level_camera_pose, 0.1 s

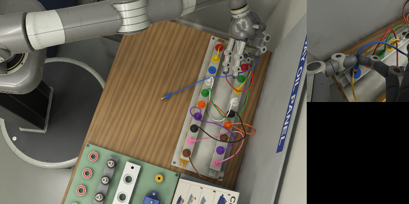R 367 1333 473, 39 64 -66, -83 -7 -56, 0, tips 0 -14 158, 30 110 169, 0 8 161, -30 109 168. Base. Camera 1408, 0 97 23, 100 0 0
R592833368539564434417493444000t500500500i500500500m500500500r500500500 B500500500

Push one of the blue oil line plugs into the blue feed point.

Rt500502499i500497501m500495497r500497502
